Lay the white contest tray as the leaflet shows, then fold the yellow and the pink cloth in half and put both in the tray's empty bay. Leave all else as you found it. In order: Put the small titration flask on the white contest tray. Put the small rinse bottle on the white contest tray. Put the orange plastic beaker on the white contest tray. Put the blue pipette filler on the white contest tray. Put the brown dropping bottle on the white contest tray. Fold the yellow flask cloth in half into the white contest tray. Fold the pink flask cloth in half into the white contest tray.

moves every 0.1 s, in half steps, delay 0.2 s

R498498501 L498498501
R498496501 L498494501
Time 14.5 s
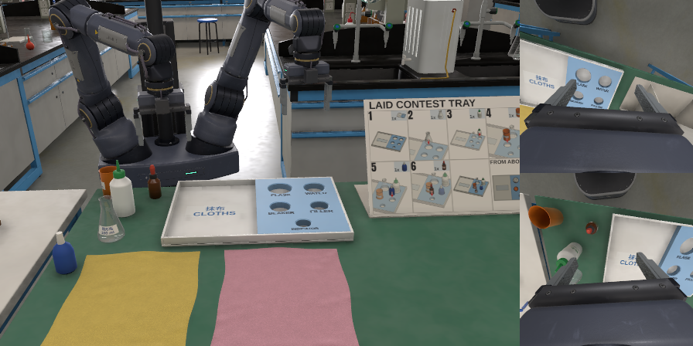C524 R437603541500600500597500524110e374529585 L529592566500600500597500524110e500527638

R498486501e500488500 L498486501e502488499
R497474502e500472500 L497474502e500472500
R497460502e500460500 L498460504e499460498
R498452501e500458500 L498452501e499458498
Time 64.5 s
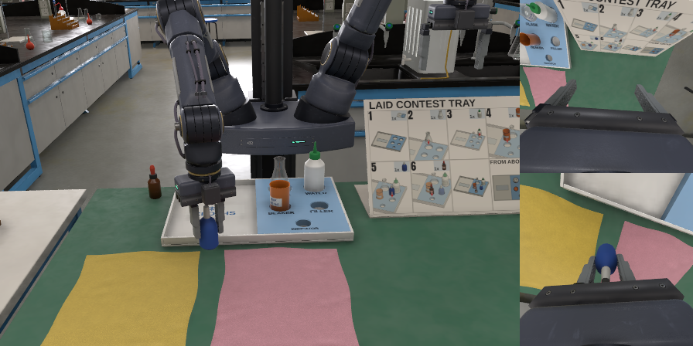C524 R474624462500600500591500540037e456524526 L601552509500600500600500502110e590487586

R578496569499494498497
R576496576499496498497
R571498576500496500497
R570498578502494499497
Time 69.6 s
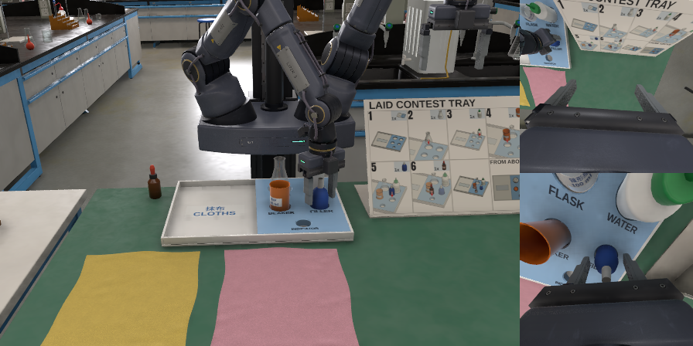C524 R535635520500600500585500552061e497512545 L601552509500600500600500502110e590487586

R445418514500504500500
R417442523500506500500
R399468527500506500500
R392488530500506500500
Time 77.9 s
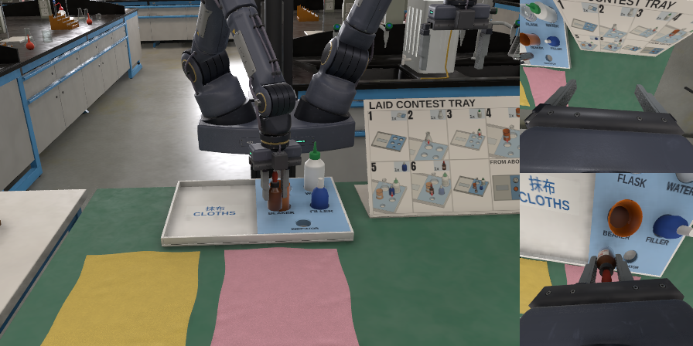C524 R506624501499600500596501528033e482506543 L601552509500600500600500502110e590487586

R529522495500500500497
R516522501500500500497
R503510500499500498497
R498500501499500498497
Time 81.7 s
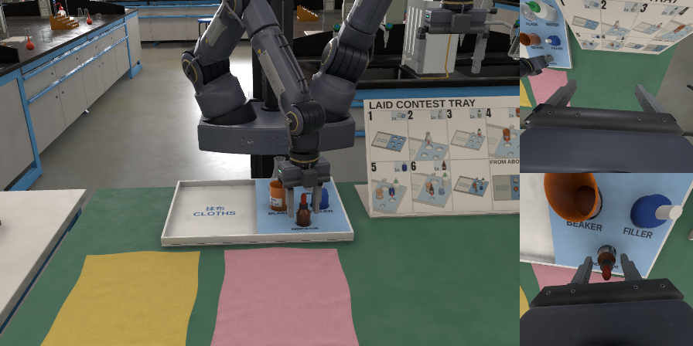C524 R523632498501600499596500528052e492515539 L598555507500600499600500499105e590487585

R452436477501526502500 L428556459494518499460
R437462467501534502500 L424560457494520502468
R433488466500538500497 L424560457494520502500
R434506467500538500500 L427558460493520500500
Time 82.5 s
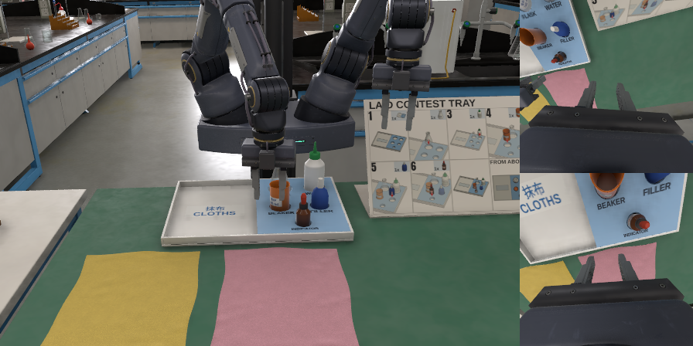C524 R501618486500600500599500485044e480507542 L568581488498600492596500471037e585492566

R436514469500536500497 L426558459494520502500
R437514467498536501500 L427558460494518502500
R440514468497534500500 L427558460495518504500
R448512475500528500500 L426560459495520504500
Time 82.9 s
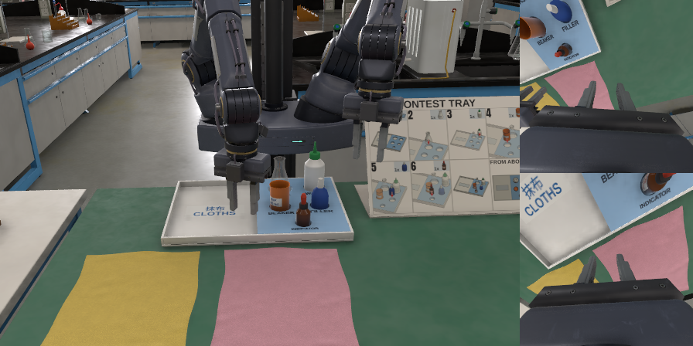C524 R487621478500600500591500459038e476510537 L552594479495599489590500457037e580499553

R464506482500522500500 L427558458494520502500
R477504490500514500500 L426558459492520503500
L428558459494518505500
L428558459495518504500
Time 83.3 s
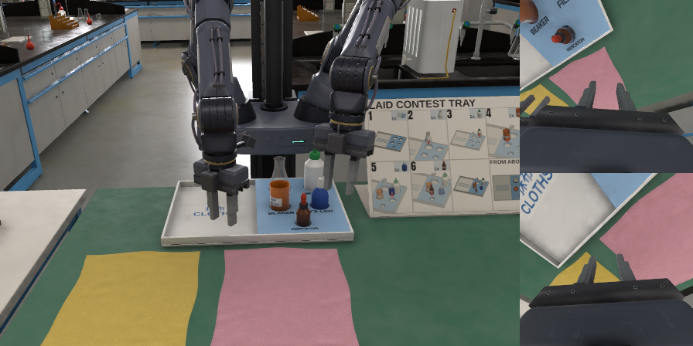C524 R478624473500600500581500442038e472514533 L536607469491599487583500444037e572509540

R501498502 L430556461495518504500
L441546469495516504500
L459532479497512502500
L476516488
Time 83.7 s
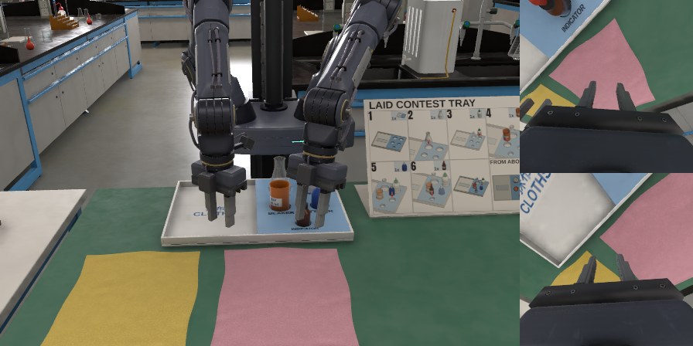C524 R477624472500600500581500441038e472515533 L522618461487598485576500435037e563522529

L491506495498502501500
hold
hold
hold
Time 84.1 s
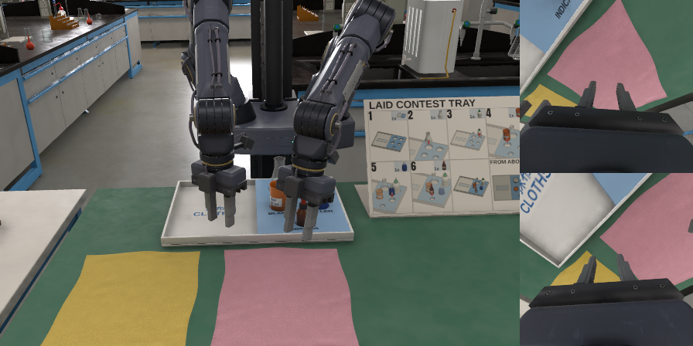C524 R477624472500600500581500441038e472515533 L516623457485598485572500430037e559528526

hold
L501498504
R502498503 L501496504
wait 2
L500498503
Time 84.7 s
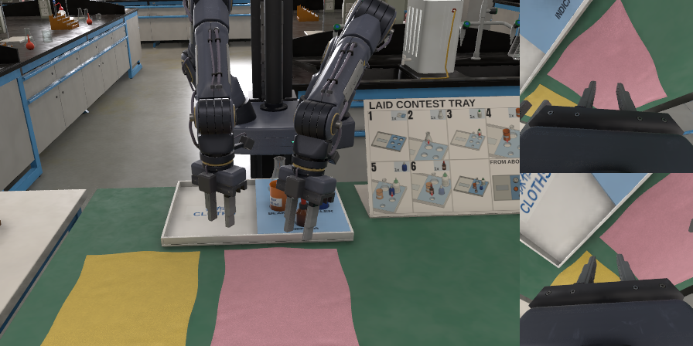C524 R477624472500600500581500441038e472515533 L516623457485598485572500430037e560528526

hold
B500499500
B502492500
B506480500
B510466500
B513454501
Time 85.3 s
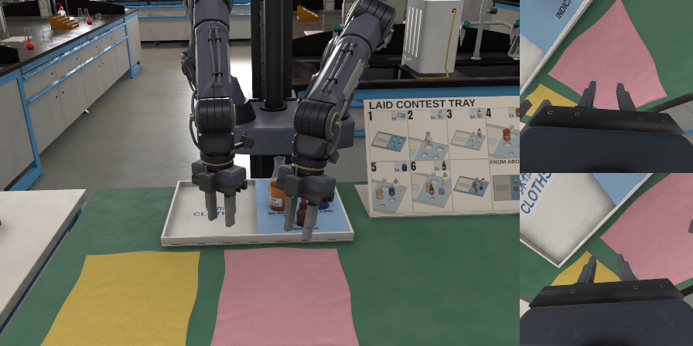C524 R477624472500600500581500441038e471515533 L516623457485598485572500430037e559527526

R496500501 B515446501
B516443501
B516444500
B514449500
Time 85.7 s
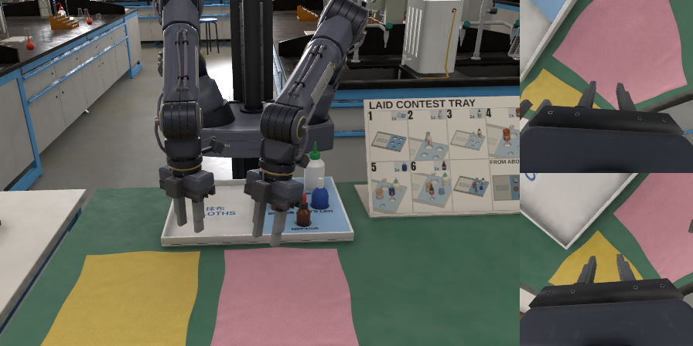C524 R461624467500600500581500441038e453515527 L500623453485598485572500431037e540528520

B512457500
B509468500
B505482500
hold
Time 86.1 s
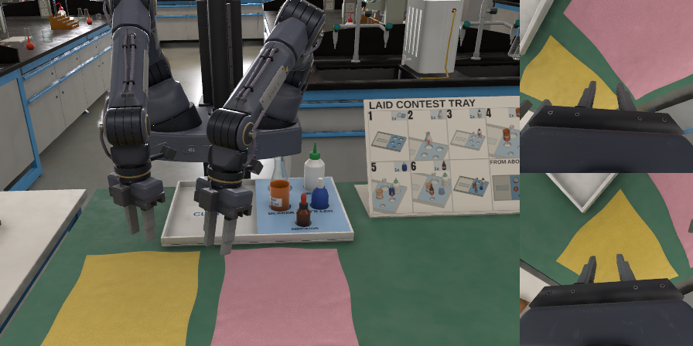C524 R436624459501600500581500441038e431515520 L474623445485598485572500431037e518527514

hold
L502498503
hold
hold
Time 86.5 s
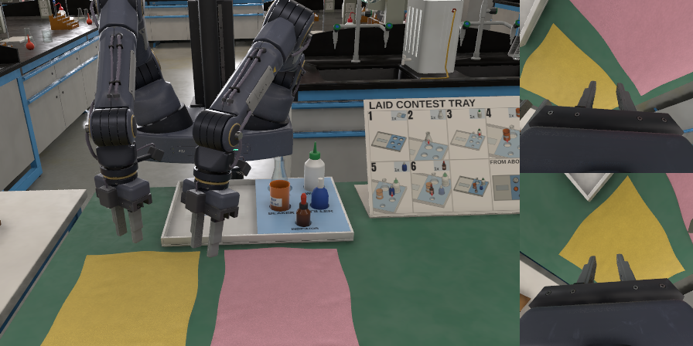C524 R432624458500600500581500441038e426514519 L471623444485598485572500431037e514527512

hold
hold
R495502496500506500500 L496502501498506501500
R488506491500514500500 L492506499497514502500
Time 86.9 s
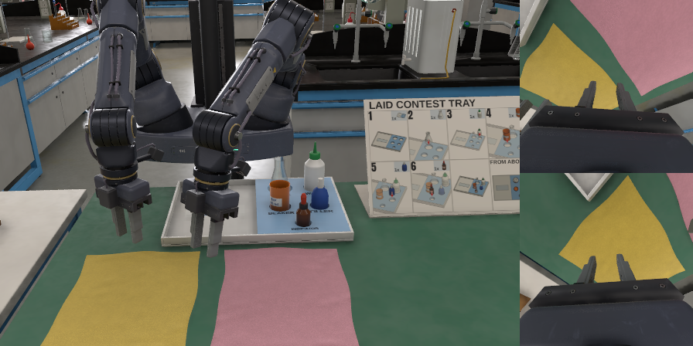C524 R432624458500600500581500441038e426515519 L470623444485598485572500431037e514527512

R479510486500522500500 L488512497496522505500
R475512481500528500500 L484516495495528506500
R473514478500532500500 L481518495495530506500
R470516478498534501500 L479516496493532508500
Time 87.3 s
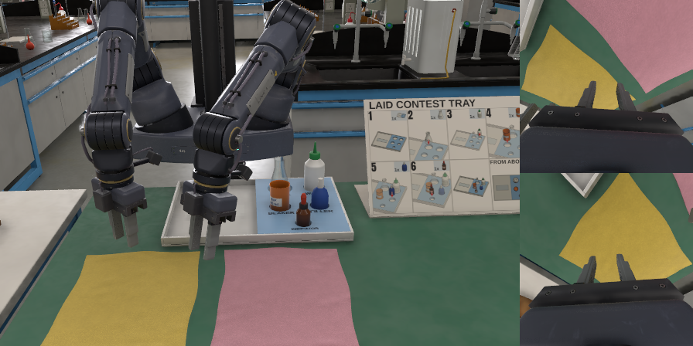C524 R429625456500600500575500434038e426517517 L469625443481597485565500424037e515530511

R471514479498534501500 L480518497495532509500
R471514479500534500500 L479518496495534509500
R470516478500534500500 L480520497496534508500
R472518476500532500500 L480520497497532510500
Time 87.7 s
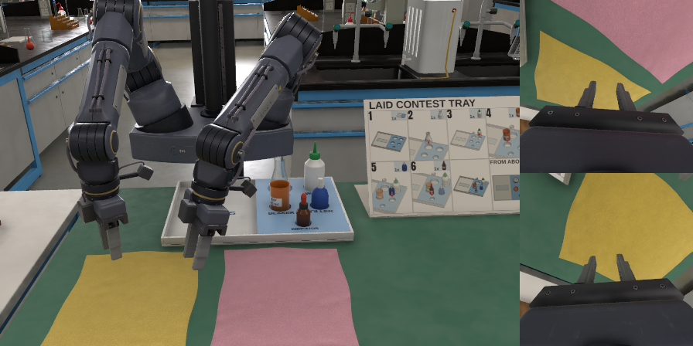C524 R423629451500600500556500417038e425522514 L464629442473595486545500411037e518536509

R470516478498532501500 L480524497497532510500
R470518478497534500500 L480526497497532510500
R470522478499534498500 L483528498499530508500
R473524478500532500500 L484530499499526506500
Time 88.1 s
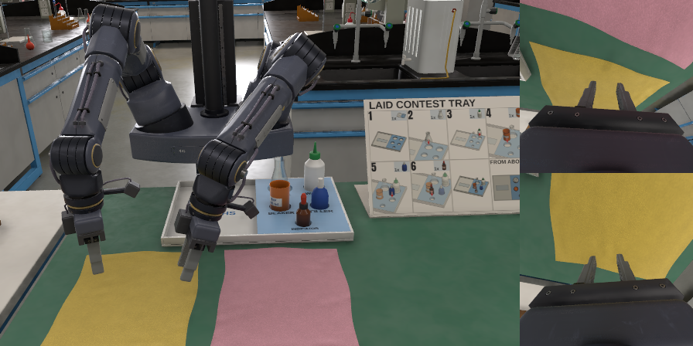C524 R417633445500600500534500406038e423529510 L460634440463593492521500402037e519547506

R475528481500530500500 L490534500498516504500
R479530486500524500500 L496532501500506503500
R486532491498516501500 L500520503
R495530496
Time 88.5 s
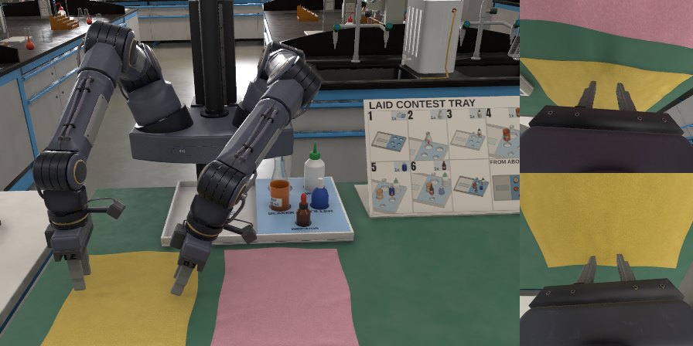C524 R411638440501600500510500400038e421537506 L457641440458591499503500400037e517558504

R500518500500502500500
hold
hold
hold
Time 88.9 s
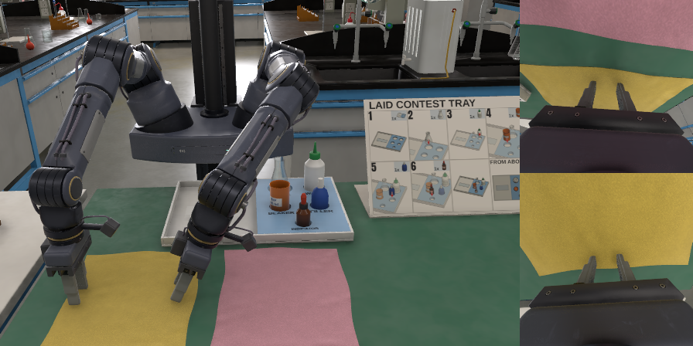C524 R409645439500600500502500400038e420543504 L457644440458591499502500400037e516560504

R501500502 L501500502
R502502503 L503502500
R502504503 L501504502
R502504503 L500504503
R501506504 L498504501
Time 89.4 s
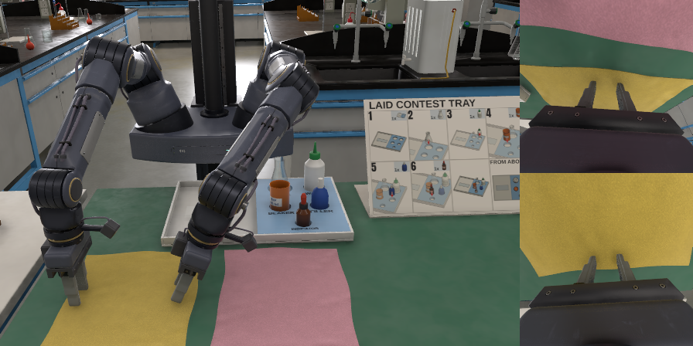C524 R409645439500600500502500400038e420544504 L457644439458591499502500400037e516561504

R500506503 L497504502
R500506503500500500500
hold
R501506504500500500490 L497504502500502500490
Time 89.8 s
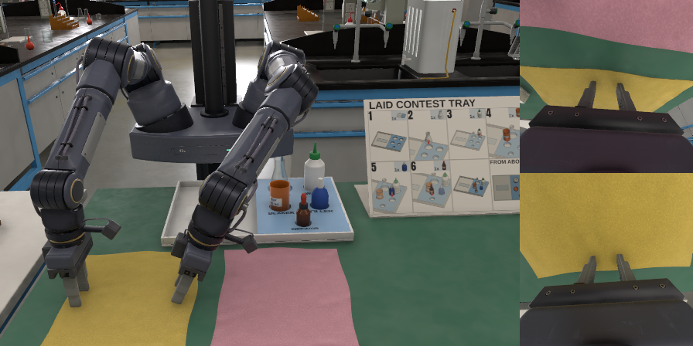C524 R409646439500600500502500400038e420544504 L457645439458591499502500400037e515561504

R501504504500500500490 L497504502500502500490
R501504504500500500490 L497504502500500500490
hold
R501506502500500500490
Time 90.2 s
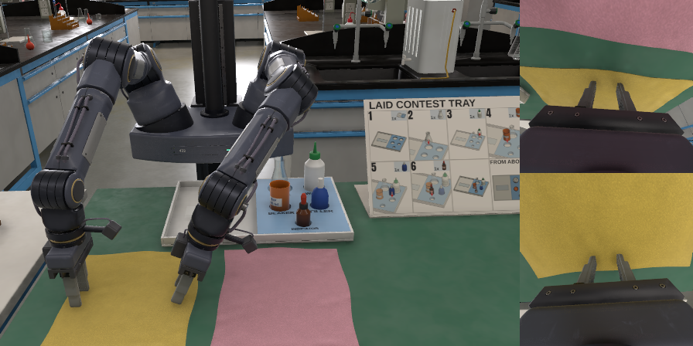C524 R409646439500600500502500400038e420544504 L457645439458591499502500400037e515561504

L499504506500500500496
R500504503
hold
R500504503499500498490 L498504504500502500490
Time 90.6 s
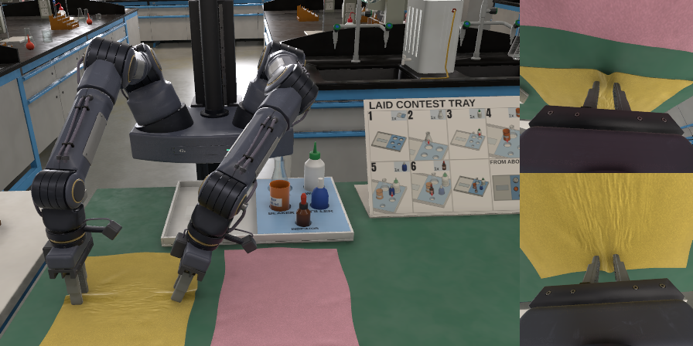C524 R409646439499600500502500400025e420544504 L457645439458591498502499400025e515561504

R500504503499500498490 L498504504500502500490
R500504503500500500496 L500504503502500499495
hold
L500506503500500500500
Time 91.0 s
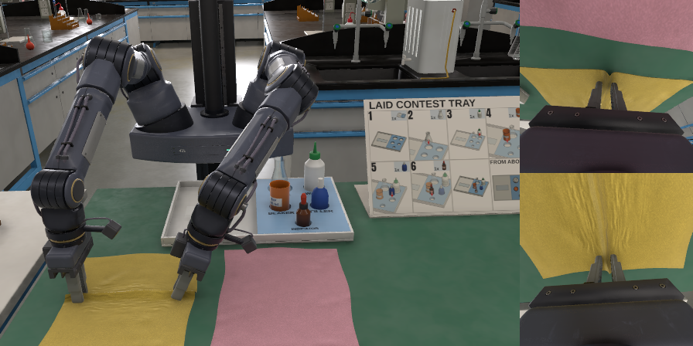C524 R409646439500600500502500400015e420544504 L456645439458591499502500400012e515561504

hold
hold
L500504503
hold
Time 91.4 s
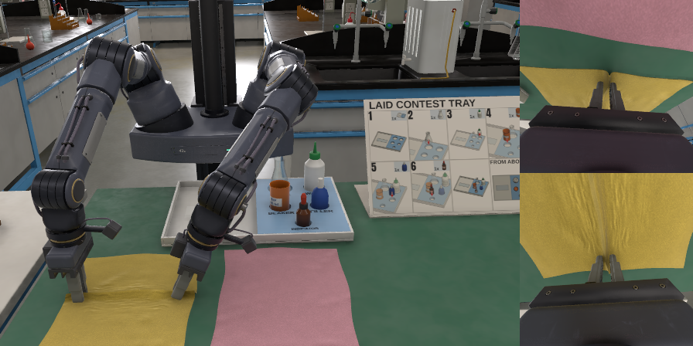C524 R409646439500600500502500400012e420544504 L456645439458591499502500400011e515561504

hold
R500504500500500497494 L501504504500500500494
R499500498500500497494 L502502506500500500494
R498482501 L502482506500500500494
R498458501500500500495 L502458506
R500424503 L500424503500500500493
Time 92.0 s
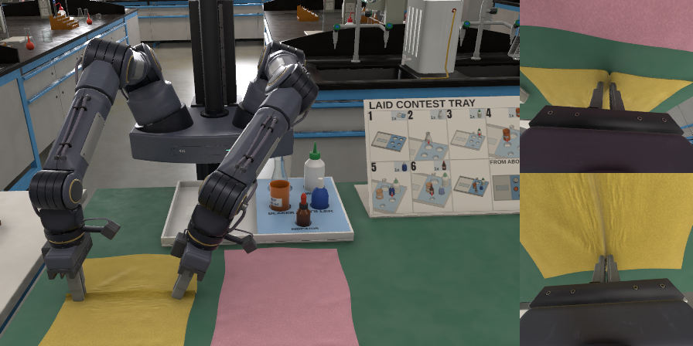C524 R409645439501600500502500400003e419544504 L456644440458591499502500400011e516561504

R501404504 L502404506
R506402505498494501500 L508402517500494497500
R515408506500486500500 L515408529501486494500
R526422511500476500500 L524424547501478494500
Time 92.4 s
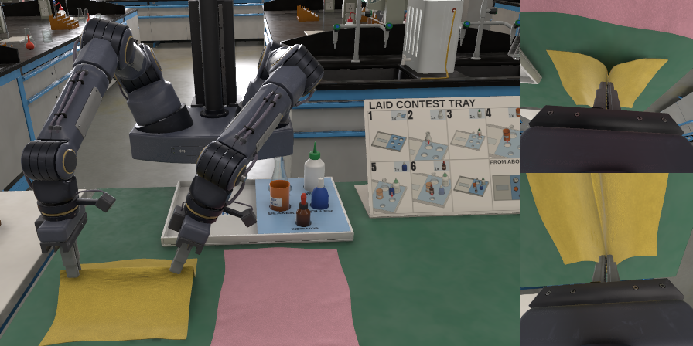C524 R409629439501600500502500400002e419535507 L457628440458591499503500400002e518551505

R537440515500470500500 L530442562502472493500
R543458517501466502500 L534458570503466490500
R545472516500466500500 L532472571503466490500
R547482515500466500500 L530482572503466490500
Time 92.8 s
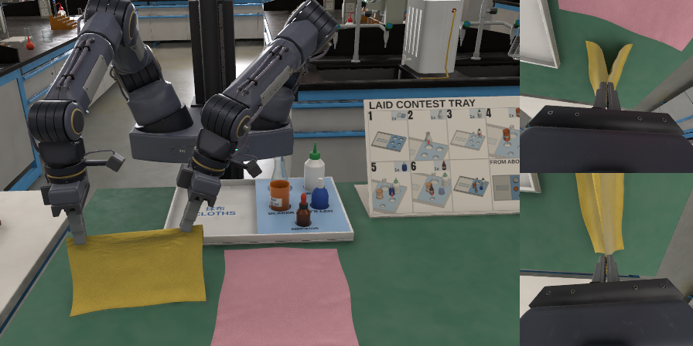C524 R416614441501600500521500402002e421524512 L462613451463593492521500402002e526529512

R549486515500464500500 L529486574505464491500
R552488518500464500500 L528490572505464491500
R553488520500464500500 L526490571505464491500
R553488520500466500500 L524490570507466490500
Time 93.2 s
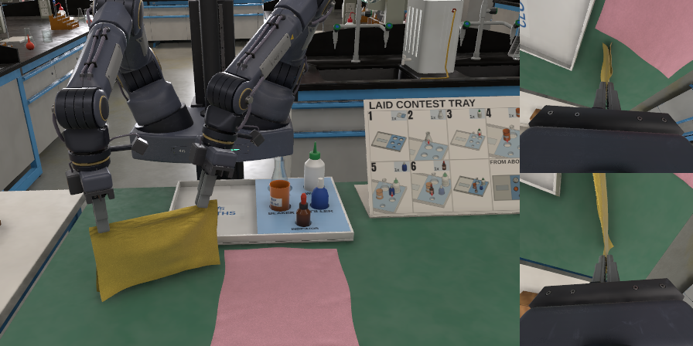C524 R426610444500600500546500411002e425519515 L468609466473595486546500411002e527512523

R556488520500464500500 L522490569508466491500
R554488521498466501500 L520490565508466491500
R557488522497466500500 L518490567508464491500
R559488525499464498500 L518490567508464491500
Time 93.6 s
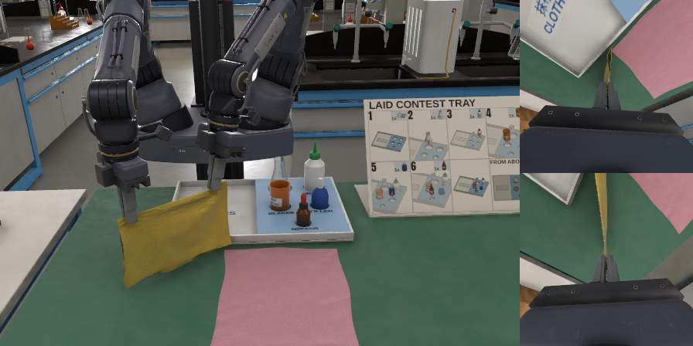C524 R438608448500600501568500427002e429516518 L473607481483597484568500426002e523500534

R561488527500464500500 L517490565510464493500
R561488527500466500500 L515490562511466494500
R561488527500466500500 L513490560511466494500
R563488530500464500500 L512490561511464494500
